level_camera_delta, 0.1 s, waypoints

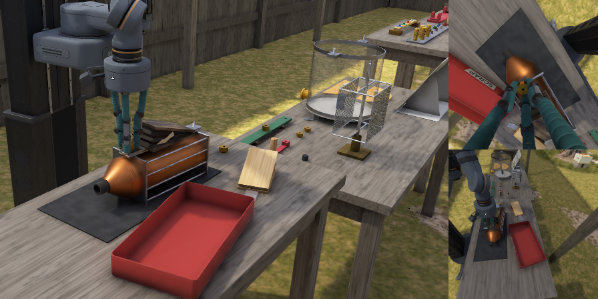R -191 495 1122, 0 100 0, -88 0 48, 25. Base. Camera 638, 3 40 91, 100 -6 0

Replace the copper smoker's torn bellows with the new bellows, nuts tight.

R500501500500500500491 B500500500
